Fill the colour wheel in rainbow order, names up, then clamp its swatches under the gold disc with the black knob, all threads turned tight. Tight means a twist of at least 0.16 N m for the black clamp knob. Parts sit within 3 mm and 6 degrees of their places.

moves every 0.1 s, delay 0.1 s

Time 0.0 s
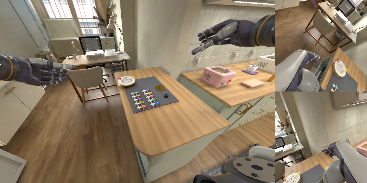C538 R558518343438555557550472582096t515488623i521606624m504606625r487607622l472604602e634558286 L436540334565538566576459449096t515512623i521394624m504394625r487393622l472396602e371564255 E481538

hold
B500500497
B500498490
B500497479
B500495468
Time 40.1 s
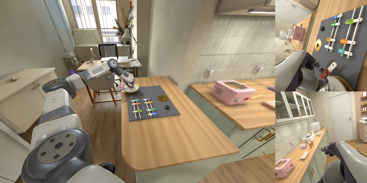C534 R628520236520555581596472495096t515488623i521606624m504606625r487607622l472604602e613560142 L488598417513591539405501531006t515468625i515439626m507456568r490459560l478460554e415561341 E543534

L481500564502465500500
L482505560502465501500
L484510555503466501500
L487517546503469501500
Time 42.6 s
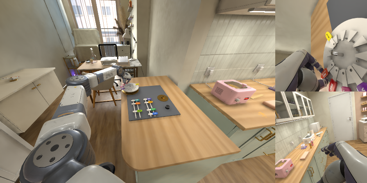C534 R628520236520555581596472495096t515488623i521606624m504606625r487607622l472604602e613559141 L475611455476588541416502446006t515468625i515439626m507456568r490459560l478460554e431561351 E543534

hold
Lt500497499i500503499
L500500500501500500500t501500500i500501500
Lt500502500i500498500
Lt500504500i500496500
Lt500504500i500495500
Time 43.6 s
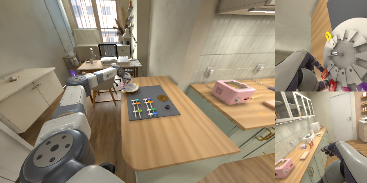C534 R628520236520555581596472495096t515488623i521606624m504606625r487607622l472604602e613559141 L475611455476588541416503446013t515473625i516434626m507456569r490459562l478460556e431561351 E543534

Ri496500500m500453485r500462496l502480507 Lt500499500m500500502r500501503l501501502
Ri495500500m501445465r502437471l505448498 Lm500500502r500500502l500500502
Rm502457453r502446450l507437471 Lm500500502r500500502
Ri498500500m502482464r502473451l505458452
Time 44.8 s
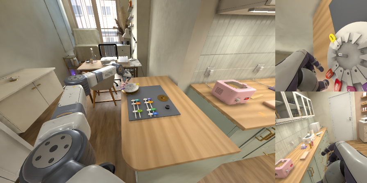C534 R628520236520555581596472495052t515501624i516591625m506544575r490540566l479539560e613559141 L476606454476588542416502446012t515472625i516434626m507457574r490460566l478461559e430560350 E543534

Rt500513500i500488500 L514474465501511500500
Rt500512500i500488500 L518477456501513500500
Rt500510500i500488500 L520479452501514500500
Rt500509500i500489500 L521482451501514500500
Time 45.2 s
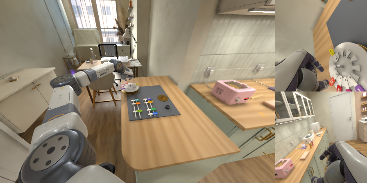C534 R628520236520555581596472495028t515516624i516575625m506544575r490540566l479539560e613559141 L483595440482587547408503460012t515472625i516434626m507457574r490460566l478461559e421558345 E543534

Rt500509500i500495500 L521484450501514500500
Rt500504500i499498500 L522486450501514499500
Rt501509498i501489497m500500499r500500499l500500499 L522487450501514499500
Rt500503500i500498500m499500500r500501500 L522488450501514499500
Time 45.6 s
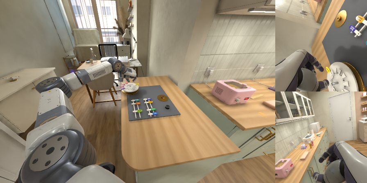C534 R628520236520555581596472495016t515525624i515568625m507544574r490540566l479539560e613559141 L491588420492585551402504478012t515472625i516434626m507457574r490460566l478461559e412558339 E543534

Rt501512497i502489497m500500499r500500499 L521488450501515500500
Rt499499501i499504502m500500501r500500501 L521489449501515500500
Ri499504501 L522490450501515499500
L522492449500515499500
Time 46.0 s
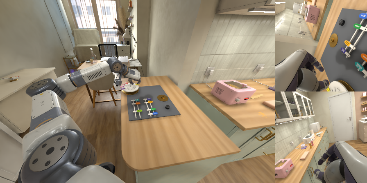C534 R628520236520555581596472495006t516532623i516562625m506544574r490540566l479539559e613559141 L500584399503584554400504498012t515472625i516434626m507457574r490460566l478461559e407559335 E543534

L522494449501516499500
L521496451501516499500
Rm500500499 L520499452501516499500
L517503459501516499500
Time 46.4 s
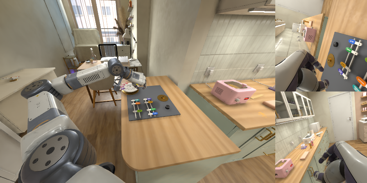C534 R628520236520555581596472495012t515528625i515566625m506544575r490540566l479539559e613559141 L509581379516583554402505520012t515472625i516434626m507457574r490460566l478461559e404559332 E543534

L513509469501515499500
L508511481500511499500
L504507491499506499500
L501502498
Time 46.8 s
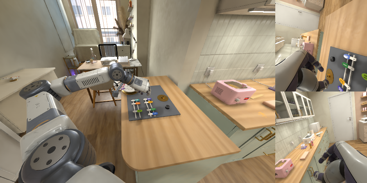C534 R628520236520555581596472495012t515528625i515566625m506544574r490540566l479539559e613559141 L514584367526582551408506538012t515472625i516434626m507457574r490460566l478461559e404559331 E543534

hold
hold
hold
R500497500e500497500 L500497500e500497500
R500491500e500491500 L500491500e500491500
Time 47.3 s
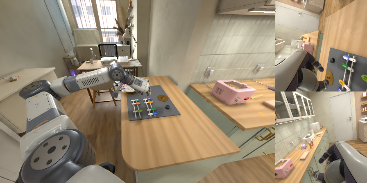C534 R627520236520555581596472495012t515528625i515566625m506544574r490540566l479539559e613559141 L514584367527582550408506538012t515472625i516434626m507457574r490460566l478461559e404559331 E543534

R500484500e500484500 L500484500e500484500
R500478500e499477499 L500478500e500479500
R500473500e497470497 L500473500e501477501
R500472500e496469496 L500472500e501477501
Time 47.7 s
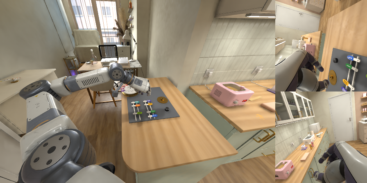C534 R628519236520555581596472495012t515528625i515566625m506544574r490540566l479539559e612559141 L514584367527582550408506538012t515472625i516434626m507457574r490460566l478461559e404560331 E543534

R499475500e498474498 L500475500e500478500
R500478500e500478500 L500478500e500478500
R500478500e500478500 L500478500e500478500
R500480500e501480501 L500480500e500478500
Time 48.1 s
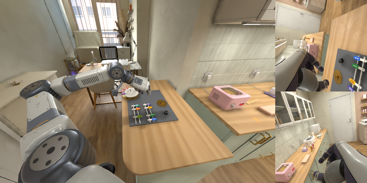C534 R628518236520555581596472495012t515528625i515566625m506544574r490540566l479539559e611557140 L515582367527582550408507538012t515472625i516434626m507457574r490460566l478461559e404560332 E543534

R500479500e501480501 L500479500e500478500
R500479500e501480501 L500479500e500478500
R500477500e500477500 L500477500e500478500
R500477500e500477500 L500478500e500477500
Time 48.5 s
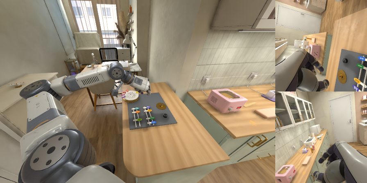C534 R627518236520555581596472495012t515528625i515566625m506544574r490540566l479539559e612557140 L515582367527582550408506538012t515472625i516434626m507457574r490460566l478461559e404560332 E543534

R500477500e500477500 L500477500e500477500
R500478500e500478500 L500478500e500477500
R500479500e501480501 L500479500e500478500
R500482500e503485504 L500482500e499478499
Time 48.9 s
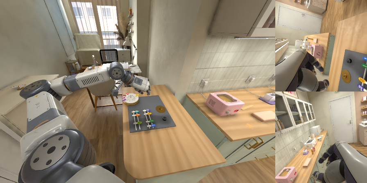C534 R627518236520555581596472495012t515528625i515566625m506544574r490540566l479539559e611557140 L514582367527582550408506538012t515472625i516434626m507457574r490460566l478461559e404560332 E543534

R500488500e505492506 L500487500e499482499
Le499490499
hold
hold
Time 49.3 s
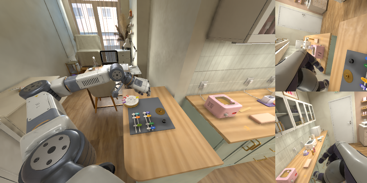C534 R627520236520555581596472495012t515528625i515566625m506544574r490540566l479539559e613559142 L514585367527582550408506538012t515472625i516434626m507457574r490460566l478461559e404559331 E543534

R500499500
hold
hold
B500500501
B501500505
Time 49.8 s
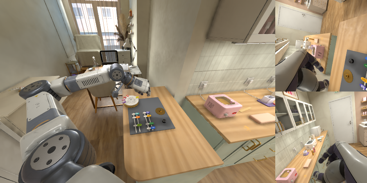C534 R628520236520555581596472495012t515528625i515566625m506544574r490540566l479539559e613559142 L514584367527582550408506538012t515472625i516434626m507457574r490460566l478461559e404559331 E543534

B501499510
B501499516
B502499521
B503498527
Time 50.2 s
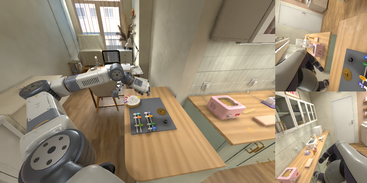C534 R628520236520555581596472495012t515528625i515566625m506544574r490540566l479539559e613559142 L514584367527582550408506538012t515472625i516434626m507457574r490460566l478461559e403559331 E543534

B503497532
B503497537
B504496542
B504496547
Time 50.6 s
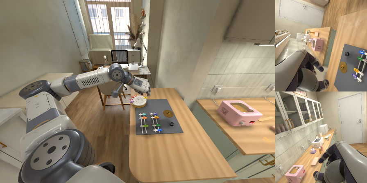C534 R628520236520555581596472495012t515528625i515566625m506544574r490540566l479539559e613559142 L514584367527582550408506538012t515472625i516434626m507457574r490460566l478461559e403559331 E543534

B505495552
B505495556
B505494560
B504494564
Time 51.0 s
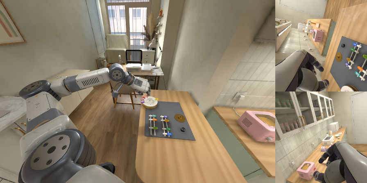C534 R628520236520555581596472495012t515528625i515566625m506544574r490540566l479539559e613559142 L514584367527582550408507538012t515472625i516434626m507457574r490460566l478461559e404559331 E543534

B504493567
B504493571
B504493576
B504493577
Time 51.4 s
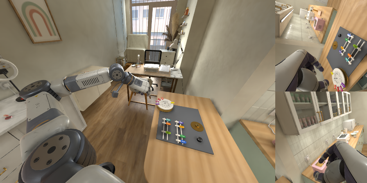C534 R628520236520555581596472495012t515528625i515566625m506544574r490540566l479539559e613559142 L514584367527582550408507538012t515472625i516434626m507457574r490460566l478461559e404559331 E543534

B503492580
B502492581
B502492584
B502492586
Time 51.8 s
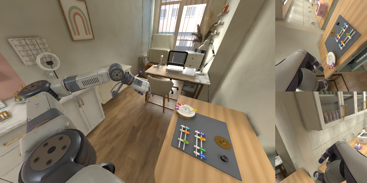C534 R628520236520555581596472495012t515528625i515566625m506544574r490540566l479539559e613559141 L514584367527582550408507538012t515472625i516434626m507457574r490460566l478461559e403559331 E543534

B501493587
B500493588
B500494590
B500494588
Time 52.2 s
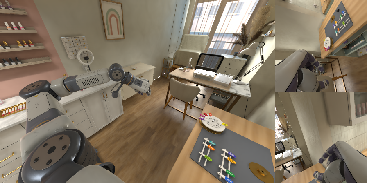C534 R628520236520555581596472495012t515528625i515566625m506544574r490540566l479539559e613559141 L514584367527582550408506538012t515472625i516434626m507457574r490460566l478461559e403559331 E543534

B500495589
B499495588
B499497588
B499497588
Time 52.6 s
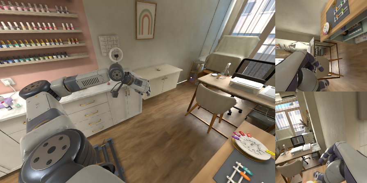C534 R628520236520555581596472495012t515528625i515566625m506544574r490540566l479539559e613559141 L514584367527582550408507538012t515472625i516434626m507457574r490460566l478461559e403559331 E543534

B499498586
B499498584
B500499582
B500500578
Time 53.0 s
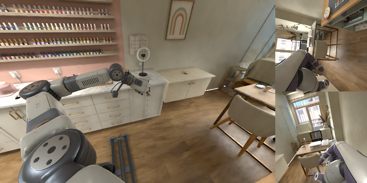C534 R628520236520555581596472495012t515528625i515566625m506544574r490540566l479539559e613559141 L514584367527582550408507538012t515472625i516434626m507457574r490460566l478461559e404559331 E543534

B500501576
B500501574
B501501570
B501501566
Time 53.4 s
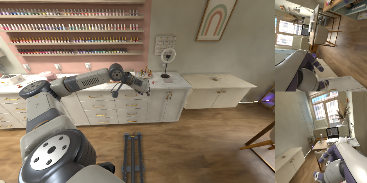C534 R628520236520555581596472495012t515528625i515566625m506544574r490540566l479539559e613559141 L514584367527582550408507538012t515472625i516434626m507457574r490460566l478461559e403559331 E543534

B501501562
B502501558
B502501555
B502501550
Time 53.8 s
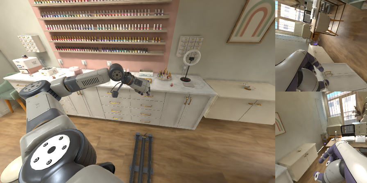C534 R628520236520555581596472495012t515528625i515566625m506544574r490540566l479539559e613559142 L514584367527582550408507538012t515472625i516434626m507457574r490460566l478461559e404559331 E543534

B502501545
B502501541
B502501536
B501501530
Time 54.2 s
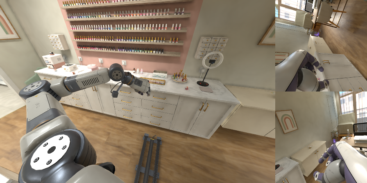C534 R628520236520555581596472495012t515528625i515566625m506544574r490540566l479539559e613559141 L514584367527582550408507538012t515472625i516434626m507457574r490460566l478461559e404559331 E543534

B501501524
B501500519
B501500514
B501500509
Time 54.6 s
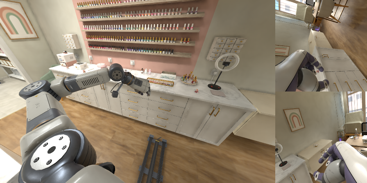C534 R628520236520555581596472495012t515528625i515566625m506544574r490540566l479539559e613559141 L515584367527582550408507538012t515472625i516434626m507457574r490460566l478461559e404559331 E543534

hold
hold
hold
hold
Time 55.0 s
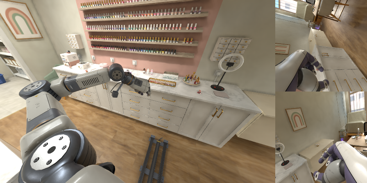C534 R628520236520555581596472495012t515528625i515566625m506544574r490540566l479539559e613559142 L514584367527582550408506538012t515472625i516434626m507457574r490460566l478461559e403559331 E543534

E494500
E477502
E452503
E424505
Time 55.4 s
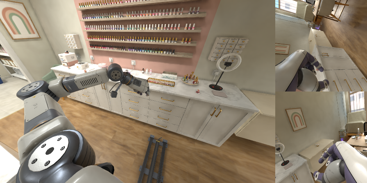C534 R627520239518555582596472497012t515528625i515566625m506544574r490540566l479539559e615559144 L511584367525582551407506536012t515472625i516434626m507457574r490460566l478461559e401559329 E541534

E396507
E372509
E351511
E336512
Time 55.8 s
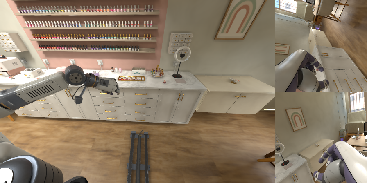C536 R615519286486555583590472533012t515528625i515566625m506544574r490540566l479539559e639559193 L459584361504582557400506498012t515472625i516434626m507457574r490460566l478461559e372558284 E519536

E327512
E324512
E327512
E337511
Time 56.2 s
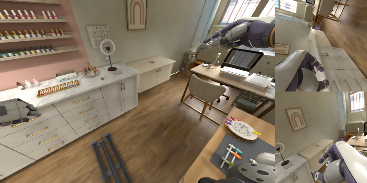C538 R552518346436555554546472584012t515528625i515566625m506544574r490540566l479539559e631558292 L385583301466582546426506434012t515472625i516434626m507457574r490460566l478461559e369557185 E479538

E353510
E374508
E400507
E429505
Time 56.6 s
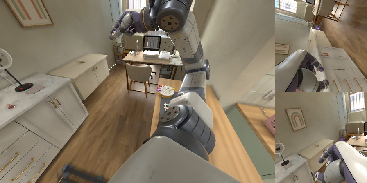C541 R472517352416555504486472595012t515528625i515566625m506544574r490540566l479539559e568557357 L367582215445582516481506402012t515472625i516434626m507457574r490460566l478461559e424557114 E441541

hold
hold
hold
hold
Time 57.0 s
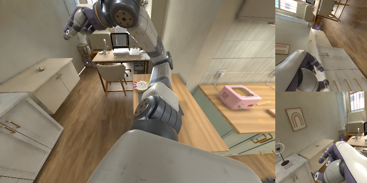C542 R444517342418555483463472589012t515528625i515566625m506544574r490540566l479539559e536556369 L375582183443582502505506400012t515472625i516434626m507457574r490460566l478461559e455556099 E428542

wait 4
R499501498499499500500
R496503495497496500500
R492506489493493501500
R488509484489490502500
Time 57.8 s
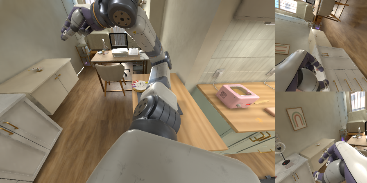C542 R443518340418554480461473588012t515528625i515566625m506544574r490540566l479539559e535557370 L375582183443582502506506400012t515472625i516434626m507457574r490460566l478461559e456556098 E427542

R486511478485486502500e493516501
R486511473480483503500e492519500
R487510469475481503500e492523500
R490508467470480504500e492529499
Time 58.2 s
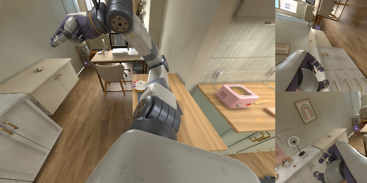C542 R438521331423545456446490583012t515528625i515566625m506544574r490540566l479539559e532563370 L375582183443582502506506400012t515472625i516434626m507457574r490460566l478461559e456556098 E427542

R493505466464478504500e493534497
R497500470459478504500e493537494
R502494477454478504500e497541491
R507488488448479504500e501545487
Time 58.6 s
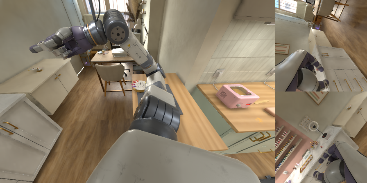C542 R436522316439511421424521561012t515528625i515566625m506544574r490540566l479539559e529575369 L375582182443582502506506400012t515472625i516434626m507457574r490460566l478461559e456556098 E427542

R510484503443481504500e507547482
R513482522438484503500e512547477
R515486541435486502500e518546473
R516493561431489503500e524545468
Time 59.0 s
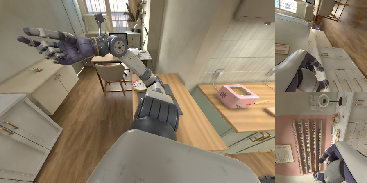C542 R440514316462445426412546511012t515528625i515566625m506544574r490540566l479539559e531593362 L375582183443582502506507400012t515472625i516434626m507457574r490460566l478461559e456556098 E427542

R518506578430493503500e529541464
R522523593428497503500e534537458
R528542601428500504500e539531454
R535562602430505505500
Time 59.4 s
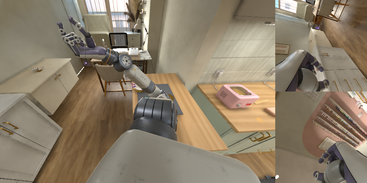C542 R448514349470405503412527461012t515528625i515566625m506544574r490540566l479539559e543609348 L375582182443582502506506400012t515472625i516434626m507457574r490460566l478461559e456556098 E427542

R545582599430509506500
R557596587432514507500e545508447
R569603571435517508500e544501448
R579605553438520510500e542495449
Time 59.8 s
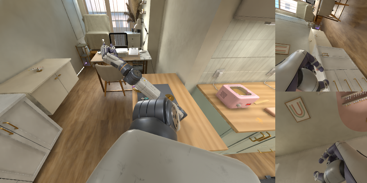C542 R466546392482447583407480468012t515528625i515566625m506544574r490540566l479539559e560616328 L375582182443582502506507400012t515472625i516434626m507457574r490460566l478461559e456556098 E427542

R583598533443522514500e536490453
R584588516447524518500e530487457
R579574502453525521500e524487463
R572561492458527522500e519488469
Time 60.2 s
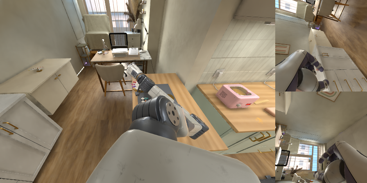C542 R500589408512525596412457522012t515528625i515566625m506544574r490540566l479539559e576613308 L375582182443582502506507400012t515472625i516434626m507457574r490460566l478461559e456556098 E427542

R562548485465526522500e515488474
R552537482472525521500e511490478
R543529481477523519500e509492481
R533520482482520515500e506493486
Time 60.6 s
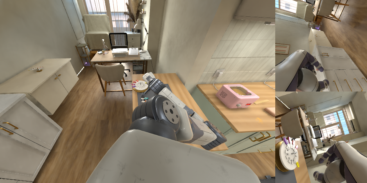C542 R528613402525574562444459572012t515528625i515566625m506544574r490540566l479539559e583608295 L375582182443582502506507400012t515472625i516434626m507457574r490460566l478461559e456556098 E427542

R526515484486516512500e505494489
R520511487489513510500e504496491
R513508491493509507500e502497495
R507504495496506504500
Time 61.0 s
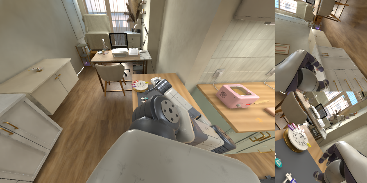C542 R539620394521590539470468590012t515528625i515566625m506544574r490540566l479539559e585606290 L375582182443582502506506400012t515472625i516434626m507457574r490460566l478461559e456556098 E427542

hold
hold
hold
R500500500
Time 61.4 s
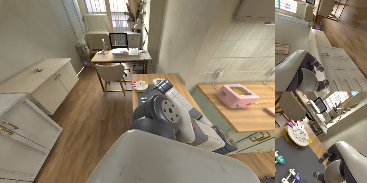C542 R541621393520592535477470592012t515528625i515566625m506544574r490540566l479539559e585605289 L375582182443582502506506400012t515472625i516434626m507457574r490460566l478461559e456556098 E427542

R500499500
R500492500e497504503
R499484500e493509506
R499475498500498499500e490512508
R499468496500496499500e489513511
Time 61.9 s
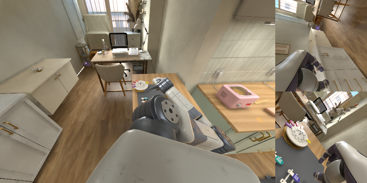C542 R541618393520592535476470592012t515528625i515566625m506544574r490540566l479539559e584607290 L375582182443582502506506400012t515472625i516434626m507457574r490460566l478461559e456556098 E427542

R499460493500493499500e488513515
R498455490500490499500e494504518
R498451488500489498500e503492521
R497451487500488498500e503490526
